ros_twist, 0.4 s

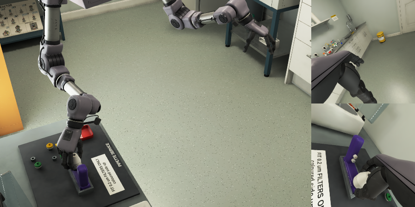R 420 -457 854, 0 1 -100, 44 -90 -1, 47, tips 15 16 125, 23 78 125, 5 78 125, -11 40 66, -27 38 60. L 576 429 1061, 13 -3 -99, -86 -50 -9, 96, tips 15 12 123, 26 -105 124, 5 -106 125, -16 -106 122, -40 -102 103. Base. Camera 1515 -968 1990, -61 52 -60, 66 75 -2

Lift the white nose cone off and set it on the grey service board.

right_twist: {linear: {x: -0.001, y: 0.000, z: -0.002}, angular: {x: 0.00, y: -0.02, z: -2.06}}
right_gripper: {position: 0.047}
right_thumb: {thumb_x: 0.000, thumb_y: 0.000, thumb_z: 0.000}
right_index: {index_x: 0.000, index_y: 0.000, index_z: 0.000}
right_middle: {middle_x: 0.000, middle_y: 0.000, middle_z: 0.000}
right_ring: {ring_x: 0.000, ring_y: 0.000, ring_z: 0.000}
right_little: {little_x: 0.000, little_y: 0.000, little_z: 0.000}
left_twist: {linear: {x: 0.000, y: 0.000, z: 0.000}, angular: {x: 0.00, y: 0.00, z: 0.00}}
left_gripper: {position: 0.096}
left_thumb: {thumb_x: 0.000, thumb_y: 0.000, thumb_z: 0.000}
left_index: {index_x: 0.000, index_y: 0.000, index_z: 0.000}
left_middle: {middle_x: 0.000, middle_y: 0.000, middle_z: 0.000}
left_ring: {ring_x: 0.000, ring_y: 0.000, ring_z: 0.000}
left_little: {little_x: 0.000, little_y: 0.000, little_z: 0.000}
cmd_vel: {linear: {x: 0.000, y: 0.000}, angular: {z: 0.000}}
